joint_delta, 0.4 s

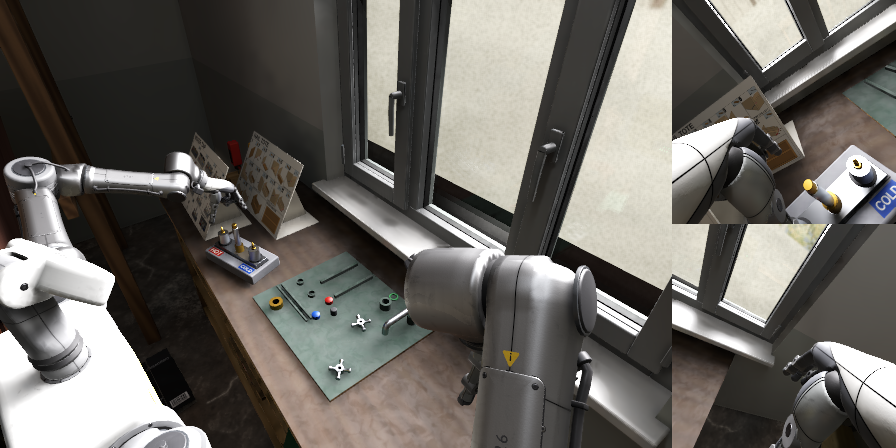R joints 86 109 -46 102 -89 98 -137, 454 -480 1224, 0 1 -100, 88 -48 0, 104, tips 9 -10 133, 25 112 135, 7 113 135, -11 113 131. L joints 102 103 -111 118 76 -42 42, 592 499 981, 1 1 -100, -100 2 -1, 72, tips 9 10 133, 16 -109 135, 6 -47 81, -11 -43 71. Torso joints 621. Base. Camera 101 -566 1690, 55 61 -57, 71 -70 -5

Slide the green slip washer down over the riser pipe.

R499500500501500499500500 L509426471501472538531482t502488500i500515499m500500500r500499500 B500500500
